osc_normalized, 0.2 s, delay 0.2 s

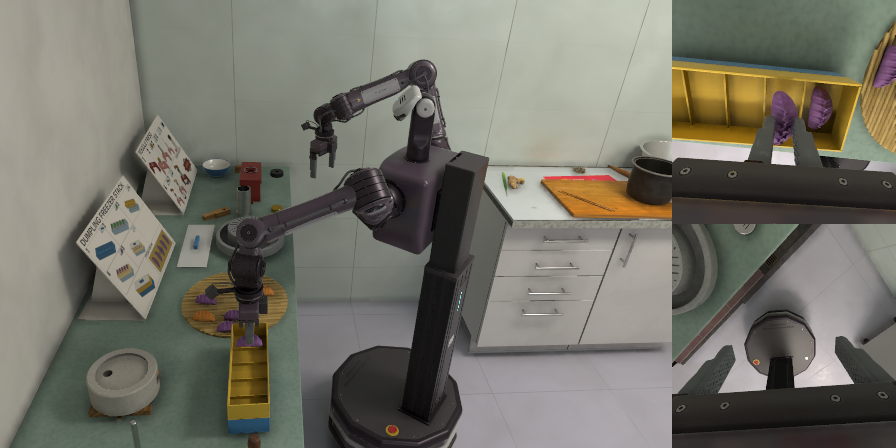R 439 -63 244, 0 0 -100, 0 -100 0, 110. L 155 683 130, 0 0 -100, 64 -77 0, 19. Base. Camera -536 1470 1055, 44 -75 -50, -84 -54 6

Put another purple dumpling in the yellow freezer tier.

[0.000, -0.002, 0.000, 0.000, 0.000, 0.000, -1.00, -0.001, -0.004, -0.094, 0.000, 0.000, 0.000, 0.66, 0.000, 0.000, 0.000]
